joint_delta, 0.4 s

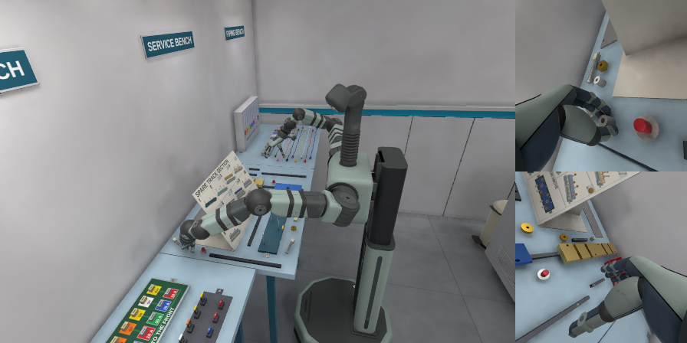R joints 156 82 50 110 74 -14 -83, 437 -374 149, -1 -1 -100, 90 43 -1, 81, tips 13 -10 103, 18 89 104, 3 90 105, -11 90 102. L joints 110 20 -5 50 -37 -33 -34, 663 290 15, 0 0 -100, -76 65 0, 18, tips 13 -24 105, 20 -55 105, 5 -54 106, -9 -34 56. Torso joints 671. Base. Camera 122 1047 842, 25 -84 -48, -97 -26 -6

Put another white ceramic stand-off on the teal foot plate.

L500500500500500500500492t500498499i500509500m500503500r500500500 B500500500
